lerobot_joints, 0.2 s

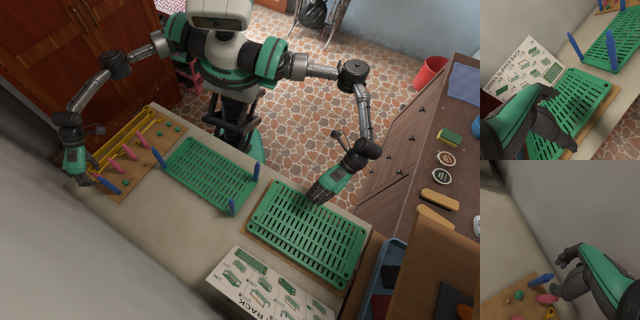R joints 94 37 -73 59 80 -65 0, 702 -241 1024, 0 1 -100, 94 34 1, 39, tips 15 20 125, 24 74 126, 7 74 126, -10 40 66, -21 39 60. L joints 73 102 -62 89 121 -67 -46, 418 541 1015, 0 0 -100, -87 50 0, 96, tips 15 12 123, 21 -106 124, 4 -106 125, -13 -107 122, -28 -104 102. Torso joints 242. Base. Camera 815 385 1820, -43 -17 -89, -39 92 1
{"right_j1.pos": 94.3, "right_j2.pos": 37.3, "right_j3.pos": -72.6, "right_j4.pos": 58.9, "right_j5.pos": 80.0, "right_j6.pos": -64.6, "right_j7.pos": 0.1, "right_grip.pos": 41, "right_thumb_x.pos": 15.0, "right_thumb_y.pos": 19.6, "right_thumb_z.pos": 124.5, "right_index_x.pos": 23.7, "right_index_y.pos": 73.7, "right_index_z.pos": 125.7, "right_middle_x.pos": 6.6, "right_middle_y.pos": 73.8, "right_middle_z.pos": 125.8, "right_ring_x.pos": -9.8, "right_ring_y.pos": 40.0, "right_ring_z.pos": 66.1, "right_little_x.pos": -20.9, "right_little_y.pos": 38.7, "right_little_z.pos": 59.6, "left_j1.pos": 72.7, "left_j2.pos": 102.0, "left_j3.pos": -62.2, "left_j4.pos": 89.1, "left_j5.pos": 120.7, "left_j6.pos": -66.5, "left_j7.pos": -46.1, "left_grip.pos": 100, "left_thumb_x.pos": 15.1, "left_thumb_y.pos": 12.0, "left_thumb_z.pos": 123.1, "left_index_x.pos": 21.1, "left_index_y.pos": -105.7, "left_index_z.pos": 124.2, "left_middle_x.pos": 4.0, "left_middle_y.pos": -106.2, "left_middle_z.pos": 125.3, "left_ring_x.pos": -12.5, "left_ring_y.pos": -106.9, "left_ring_z.pos": 121.5, "left_little_x.pos": -28.1, "left_little_y.pos": -104.4, "left_little_z.pos": 102.2, "t1.pos": 241.6, "forward.pos": 0.0, "left.pos": 0.0, "turn_left.pos": 0.0}

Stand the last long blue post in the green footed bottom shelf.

{"right_j1.pos": 94.4, "right_j2.pos": 37.3, "right_j3.pos": -72.7, "right_j4.pos": 59.0, "right_j5.pos": 79.7, "right_j6.pos": -64.6, "right_j7.pos": 0.5, "right_grip.pos": 41, "right_thumb_x.pos": 15.2, "right_thumb_y.pos": 20.1, "right_thumb_z.pos": 124.6, "right_index_x.pos": 23.7, "right_index_y.pos": 73.0, "right_index_z.pos": 125.7, "right_middle_x.pos": 6.6, "right_middle_y.pos": 73.9, "right_middle_z.pos": 125.8, "right_ring_x.pos": -9.9, "right_ring_y.pos": 40.0, "right_ring_z.pos": 66.1, "right_little_x.pos": -20.7, "right_little_y.pos": 38.7, "right_little_z.pos": 59.7, "left_j1.pos": 72.7, "left_j2.pos": 102.0, "left_j3.pos": -62.2, "left_j4.pos": 89.1, "left_j5.pos": 120.7, "left_j6.pos": -66.5, "left_j7.pos": -46.1, "left_grip.pos": 100, "left_thumb_x.pos": 15.1, "left_thumb_y.pos": 12.0, "left_thumb_z.pos": 123.1, "left_index_x.pos": 21.1, "left_index_y.pos": -105.7, "left_index_z.pos": 124.2, "left_middle_x.pos": 4.0, "left_middle_y.pos": -106.2, "left_middle_z.pos": 125.3, "left_ring_x.pos": -12.5, "left_ring_y.pos": -106.9, "left_ring_z.pos": 121.5, "left_little_x.pos": -28.1, "left_little_y.pos": -104.4, "left_little_z.pos": 102.2, "t1.pos": 241.6, "forward.pos": 0.0, "left.pos": -0.1, "turn_left.pos": 0.0}
